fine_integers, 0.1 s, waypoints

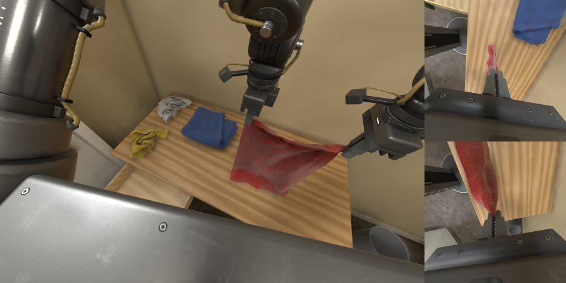R 370 -291 1218, 2 0 -100, 97 -23 2, 5. L 430 -34 1218, 1 0 -100, 97 -23 1, 4. Base. Head 12 56. Camera 120 14 1534, 55 12 -83, 21 -98 0
36980,-29105,121826,24570,19369,151,454,42962,-3367,121805,24614,19447,65,408,0,0,0,2093,9786

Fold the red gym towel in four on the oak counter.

38641,-29549,120702,24609,19607,42,395,44631,-3725,120693,24430,19637,-30,0,2,1,-2,2109,9757
